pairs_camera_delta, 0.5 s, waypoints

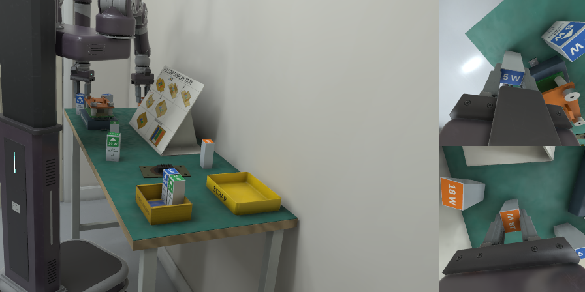R -354 -213 2107, -3 98 20, -82 9 -56, 32. L -619 -224 2054, -10 94 31, 95 18 -25, 41. Base. Camera 1367, 10 -95 -31

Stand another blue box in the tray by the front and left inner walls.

R: position x=-26 y=-72 z=-64 rotation rx=+4.1 ry=-33.5 rz=-5.9 grip=-2 | L: position x=+4 y=-13 z=-5 rotation rx=+0.3 ry=-1.6 rz=-0.6 grip=-2 | base forward=+0 left=+0 turn_left=+0.0
